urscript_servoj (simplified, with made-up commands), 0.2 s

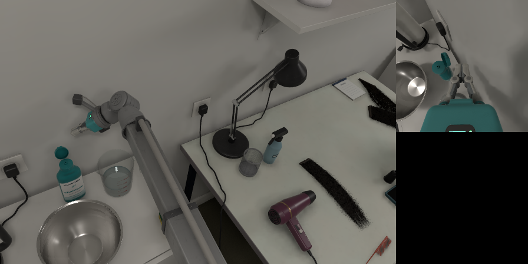R joints 96 261 261 51 -74 -77, 77 -1066 263, 71 -36 -61, -45 -89 -1, 0. Torso joints 682. Camera 212 -346 1061, -45 -51 -74, -83 54 13
servoj([1.6828, 0.261, 0.261, 0.8883, -1.2933, -1.3436])
rq_move(255)
set_torso([0.682])

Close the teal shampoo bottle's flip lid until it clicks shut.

servoj([1.6844, 0.261, 0.261, 0.9015, -1.2916, -1.3480])
rq_move(254)
set_torso([0.654])
